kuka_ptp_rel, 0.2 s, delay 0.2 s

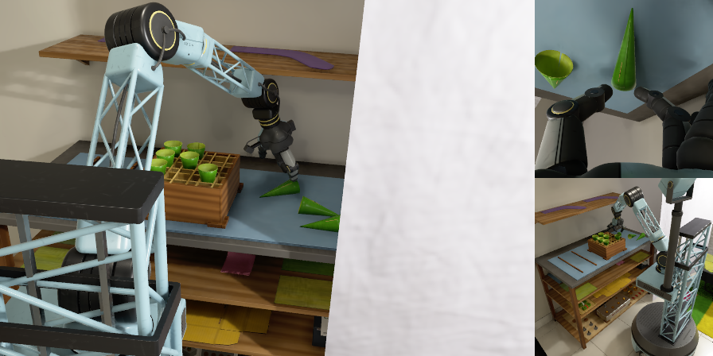R joints -5 35 -31 93 6 38 -52, 792 -294 92, 22 -32 -92, 87 49 3, 34, tips 0 -30 176, 30 124 157, 0 27 178, -30 125 157. Torso joints 330. Base. Camera -720 -346 781, 90 7 -43, 9 -99 4

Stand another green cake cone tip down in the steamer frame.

PTP_REL {A1 6.17, A2 2.78, A3 0.51, A4 -5.59, A5 12.86, A6 10.26, A7 -14.31}
GRIP(20.6)
SET_thumb({thumb_x 0.0, thumb_y 6.2, thumb_z 0.0})
SET_index({index_x 0.0, index_y 1.5, index_z -0.6})
SET_middle({middle_x 0.0, middle_y -5.0, middle_z 0.0})
SET_ring({ring_x 0.0, ring_y 0.1, ring_z -1.1})
SET_torso({t1 -1.0})
